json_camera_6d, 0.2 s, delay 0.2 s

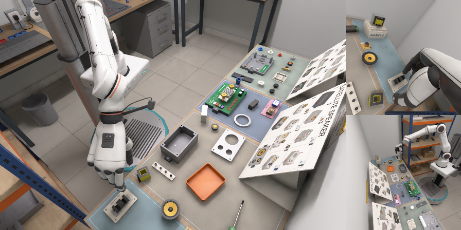R -152 191 678, 5 67 74, -9 75 -66, 45, tips 21 20 177, 21 112 178, 9 62 105, -14 58 94, -31 56 84. Camera 1609, -5 -66 -75
{"arm": {"position": [-0.152, 0.191, 0.678], "rotation": [0.995, 0.032, -0.098, -0.089, 0.746, -0.660], "gripper": 0.045, "thumb": [0.021, 0.020, 0.177], "index": [0.021, 0.112, 0.178], "middle": [0.009, 0.062, 0.105], "ring": [-0.014, 0.058, 0.094], "little": [-0.031, 0.056, 0.084]}}

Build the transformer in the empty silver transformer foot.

{"arm": {"position": [-0.134, 0.164, 0.691], "rotation": [0.975, -0.198, 0.096, 0.212, 0.724, -0.657], "gripper": 0.045, "thumb": [0.021, 0.020, 0.177], "index": [0.021, 0.113, 0.178], "middle": [0.009, 0.061, 0.105], "ring": [-0.014, 0.058, 0.093], "little": [-0.030, 0.055, 0.084]}}
